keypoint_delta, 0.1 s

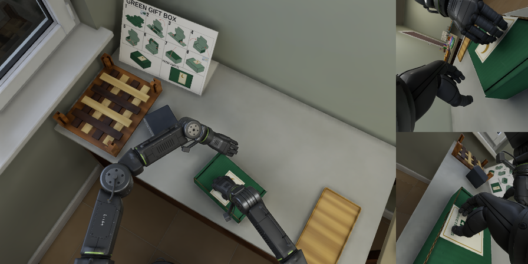R 85 1230 261, 2 100 -2, -66 3 75, 32, tips 13 17 105, 18 61 105, 4 62 105, -11 63 102, -23 64 92. L 107 1193 419, 37 90 24, -79 17 59, 40, tips 12 -13 104, 17 -66 106, 3 -66 105, -10 -66 102, -23 -68 92. Base. Camera 1316, 0 93 38, 100 0 0

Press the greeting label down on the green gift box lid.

R500505500504499495499500502t500501500i500508502m499500500l500500500 L572522468470498515476515505i500500500m500499500r500500500l500500500 B500500500
